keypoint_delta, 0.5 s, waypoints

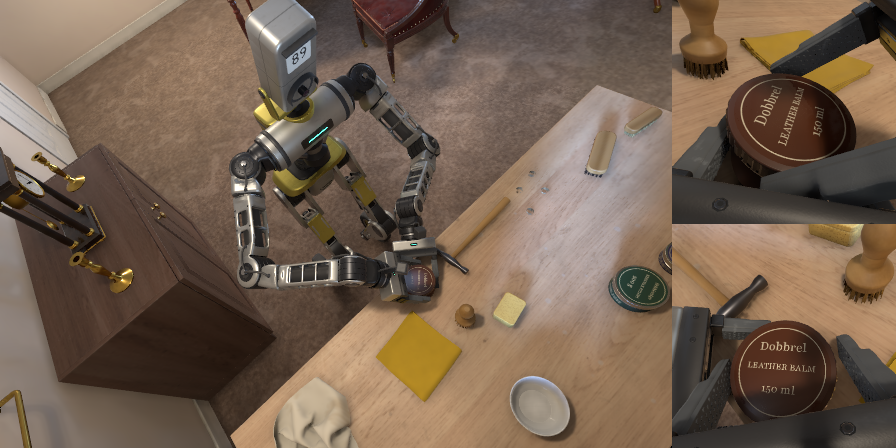R 3 877 330, 71 70 8, 10 1 -99, 90. L 0 909 331, 1 41 -91, -100 0 -1, 78. Camera 927, -21 84 51, 97 24 0

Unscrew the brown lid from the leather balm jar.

R528532507504503465497499525 L496499498517503502482504502
